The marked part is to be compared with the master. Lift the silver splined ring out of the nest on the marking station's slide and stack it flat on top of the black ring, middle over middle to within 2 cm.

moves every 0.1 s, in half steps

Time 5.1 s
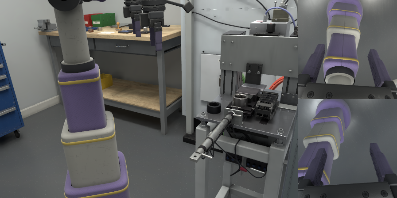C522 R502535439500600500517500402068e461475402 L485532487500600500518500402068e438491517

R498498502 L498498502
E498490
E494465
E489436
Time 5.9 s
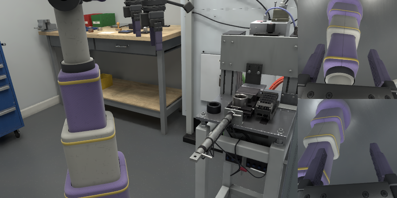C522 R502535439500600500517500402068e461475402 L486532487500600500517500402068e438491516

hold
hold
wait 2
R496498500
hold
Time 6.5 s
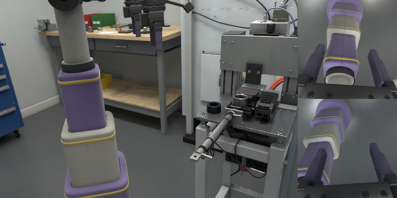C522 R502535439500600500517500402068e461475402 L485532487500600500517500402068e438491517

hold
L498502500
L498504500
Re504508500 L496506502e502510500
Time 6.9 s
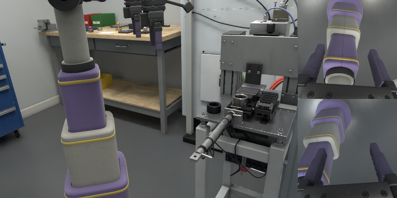C522 R501535439500600500517500402068e461475402 L485533487499600500517500402068e438491516

L496508502e502514500
Re504510498 L498512502e504514500
Re504510498 L498514502e504514500
R498498502e504514498 L496516502e502518500
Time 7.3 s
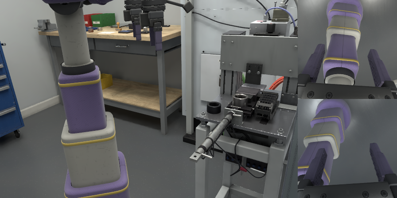C522 R501535439500600500517500402068e461478401 L485535487500600500517500402068e438495517

Re505514495 L496518502e502520500
Re505514495 L498520500e504522498
Re505516495 L498522500e504524498
Re505518495 L496524502e502526500
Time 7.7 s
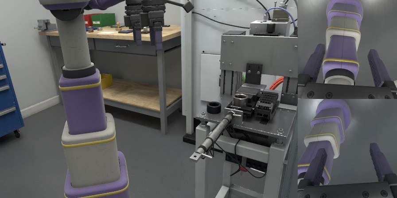C522 R502535439500600500517500402068e462481400 L485540487500600500517500402068e438499516

R496498502e505520495 L496526502e502528500
Re505522495 L498528502e504530500
Re507524495 L498530502e504530500
Re507524495 L498530502e504532500
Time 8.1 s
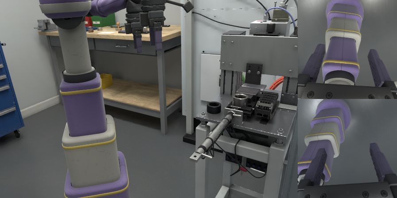C522 R501535439500600500517500402068e463486398 L485547487500600500517500402068e438506517

Re509526495 L496532500e502534500
Re509528495 L496534500e502536500
Re510528497 L498536502e502538500
Re512530497 L498538502e504538500
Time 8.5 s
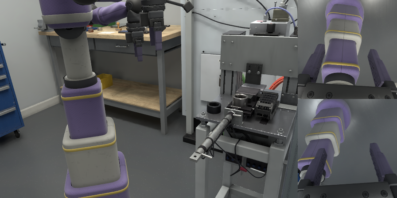C522 R501535439500600500517500402068e465491397 L485555487500600500517500402068e438514517

Re512530497 L498540502e504540500
Re514530498 L498540502e502540498
Re514530498 L496540502e502540498
R498498502e514532500 L496542500e502540500
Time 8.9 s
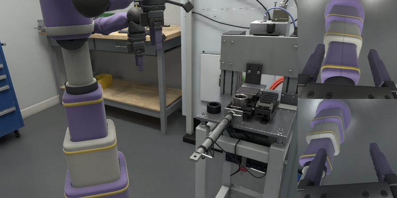C522 R501535439500600500517500402068e467498396 L485565487499600500517500402068e438523517

Re514532502 L498544500e504540500
Re514532502 L498544502e504540500
Re516530502 L498544502e502540500
Re518528500 L496540502e502540500
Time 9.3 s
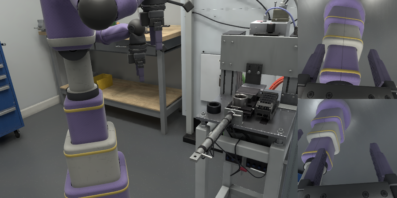C522 R502535439500600500517500402068e470505396 L485575487500600500517500402068e438532517

Re520520498 L496538500e504540500
Re519512494 L498538500e504540500
Re519508492 L498540502e504540500
Re519506492 L498538502e504540500
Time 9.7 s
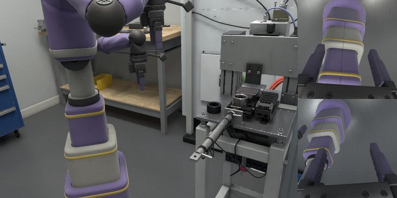C522 R502535439500600500517500402068e474508395 L485584487500600500517500402068e438541517

Re519506494 L498538502e504540500
Re517506494 L498540500e504540498
Re515506494 L498538500e504540498
Re516506496 L496538502e504540500
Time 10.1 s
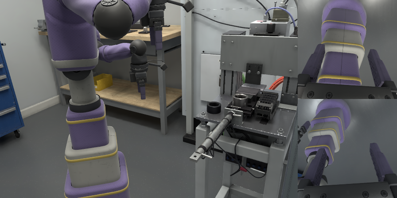C522 R502535439500600500518500402068e478509393 L485592487499600500517500402068e438550517

Re514506496 L496538502e504540500
Re512506497 L498538500e504540500
Re512506499 L498538500e504540500
Re510508499 L498538502e504540500
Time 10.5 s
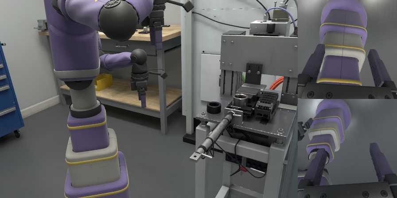C522 R502535439500600500518500402068e481510393 L485601487500600500517500402068e438559517

Re510506499 L498538502e504540500
Re508506499 L498538502e504540500
Re508506499 L498538502e504540500
R496500502e506508501 L498536502e504540500
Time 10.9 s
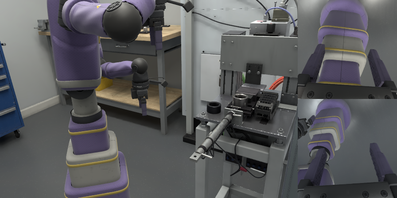C522 R502535439500600500518500402068e483511392 L485610487499600500517500402068e438568517

Re506508501 L498536500e504540500
Re504508501 L498534500e504540500
R498500500e504508501 L498532502e504540500
Re504510503 L496532502e504540500
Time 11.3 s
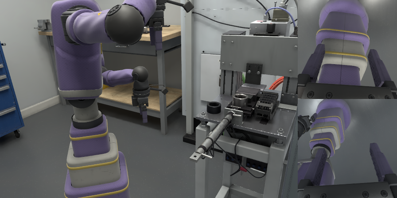C522 R502535439500600500517500402068e484513393 L485617487500600500517500402068e438577517

Re502508504 L498530500e504538500
R496500502e500504504 L498528500e504532500
Re500504502 L498526502e504526500
Re500504502 L498524502e502524500
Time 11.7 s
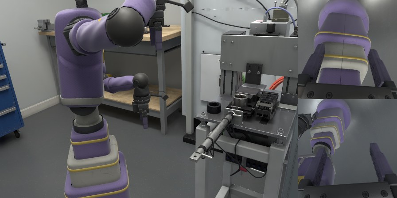C522 R501535439500600500517500402068e484514393 L485625487500600500517500402068e438585517

Re498502502 L498522500e504524500
Re498502502 L498520500e504522500
Re500504502 L498518502e502518500
Re500504502 L498516502e502516500
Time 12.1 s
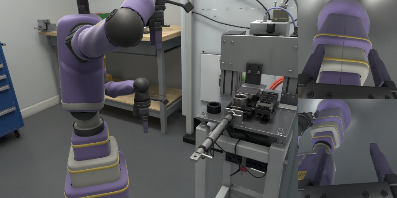C522 R501535439500600500517500402068e483514393 L485629487500600500517500402068e439589517

L496514500e502514500
L498510500e504512500
Re498500500 L498508500e504508500
R498502502 L498506500e502506500
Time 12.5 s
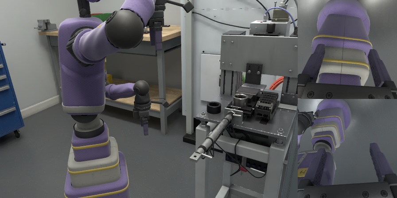C522 R501535439500600500517500402068e483514394 L485632487500600500517500402068e439592518

L498504502e502504498
hold
hold
R516506502502494498500
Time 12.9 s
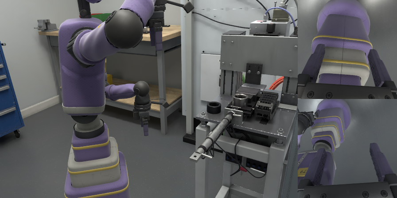C522 R502535439500600500517500402068e483515394 L485632487500600500517500402068e439593517

R541516503503488494500
R565526506505482491500
R584532508505474489500
R596536508506472487500e527512519
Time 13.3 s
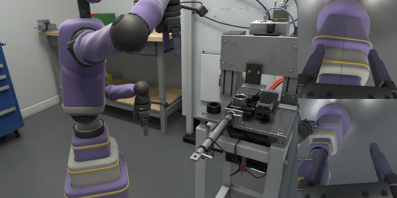C522 R516541440505600504531502405068e486518396 L485632487500600500517500402068e439593517

R598538510506472487500e524514517
R598538508506470485500e529516523
R598538508508470485500e532514528
R598542510508472485500
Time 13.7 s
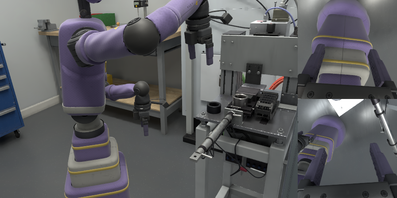C522 R538549441511599512552504414068e493520401 L485632487500600500517500402068e439593517

R596546512506472485500
R591552515506470485500
R583560516506470485500
R569570520508472485500
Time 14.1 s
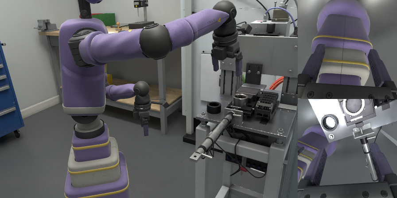C522 R558561444516597520570503429068e501526410 L485632487500600500517500402068e438593517

R555574523506474485500
R535560520504480487500
R516542514503488492500
R505522507501494496500
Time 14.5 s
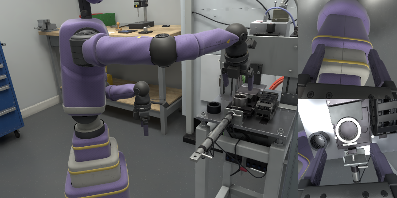C522 R568574448520594527580500440068e504533417 L485632487500600500517500402068e438593517

hold
R496500502
R496498502500500498500
hold
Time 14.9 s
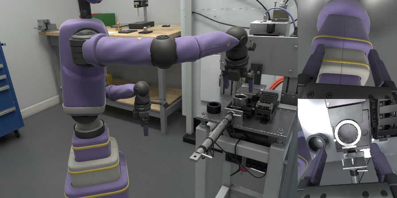C522 R568576448520594528581500441068e505533417 L485632487500600500517500402068e438593517

hold
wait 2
R492498503
hold
R492498503
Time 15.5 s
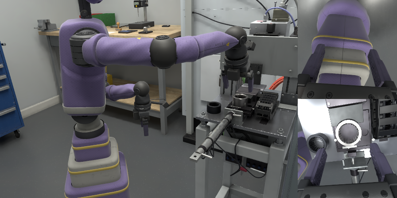C522 R568575448521594528581500441068e504533416 L485632487500600500517500402068e438593517

hold
hold
R503510506
R509526509500502500500
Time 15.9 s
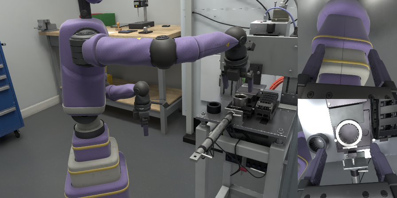C522 R568576449521594528581500441068e505534417 L485632487500600500517500402068e438593517

R510536513
R510538513500502500500
R505532511
R501520508
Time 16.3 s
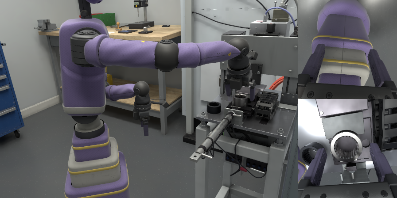C522 R571584451520594528580500440068e507538423 L485632487500600500517500402068e438593517

R497510504
hold
hold
R494496501500500500469
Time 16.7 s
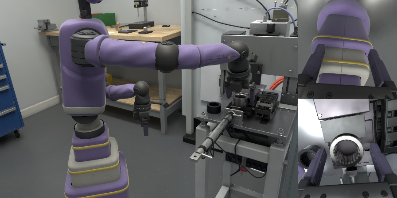C522 R571586452520594527580500440068e507538424 L485632487500600500517500402068e438593517

R496498500
hold
R494500503
hold
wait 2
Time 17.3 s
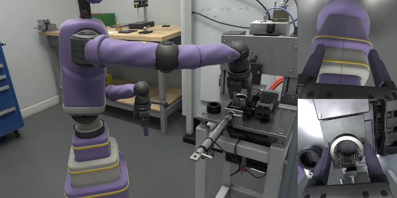C522 R571586452520594528580500440050e507538424 L485632487500600500517500402068e438593517

hold
R494482501
R492464503
R483448506500502500500e494472487
R465444512500504500500e490470469
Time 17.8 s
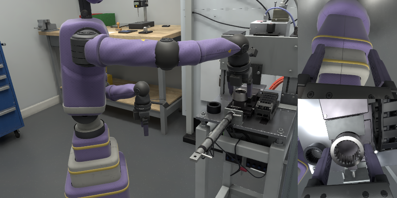C522 R570580452520594527580500439050e506535422 L486632487499600500517500402068e438593517

R438462522500508500500e482480450
R419490530500510500500
R419516530500510500500
R433532526500510502500
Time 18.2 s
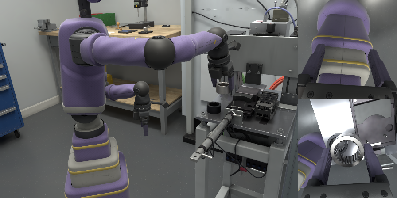C522 R556577457523594525575499434050e501533410 L485632487499600500517500402068e438592517

R460538517500508502500
R483534508500506500500
R492518503
hold
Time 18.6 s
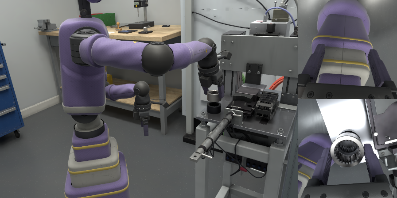C522 R551585460524594524572499430050e500536408 L485632487499600500517500402068e438592517

hold
hold
R498498502
hold
R498504502
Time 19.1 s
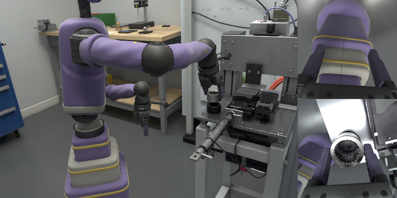C522 R551585460524594524572499430050e500536408 L485632487500600500517500402068e438592517

R498514502502500500500
R500518502
R498514500
R496508500
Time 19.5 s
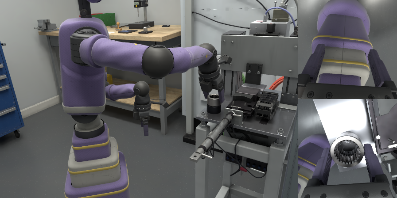C522 R551589460524594525572500430050e500538409 L485632487500600500517500402068e438592517

hold
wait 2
R498500502500500500512
hold
hold
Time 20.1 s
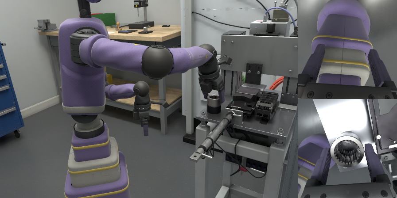C522 R551589460524594525572500430052e500538409 L485632487500600500517500402068e438592517

hold
R494490499
R491476495
R487458492
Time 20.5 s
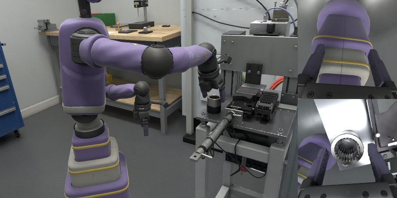C522 R550587459524594525572500430062e499537408 L485632487500600500517500402068e438592517

R482440486
R480430482e490468483
R480426482
R482434484
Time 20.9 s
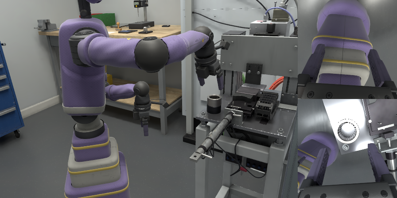C522 R547573455524594525572500430062e496531403 L485632487500600500517500402068e438593517

R485450490
R489470495
hold
hold
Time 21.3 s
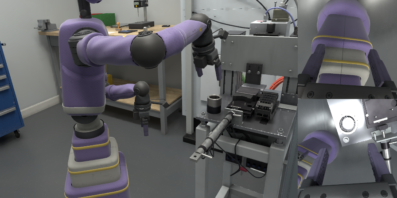C522 R545566453524594525572500430062e495528402 L485632487500600500517500402068e439593517

hold
hold
hold
hold
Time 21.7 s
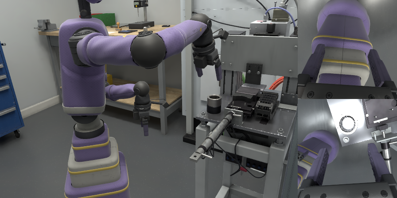C522 R545566453524594525572500430062e495528402 L485632487500600500517500402068e439593517

hold
hold
hold
hold
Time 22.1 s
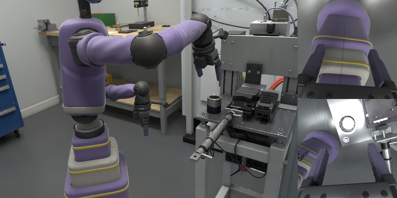C522 R545566453524594525572500430062e495528402 L485632487500600500517500402068e439593517

done
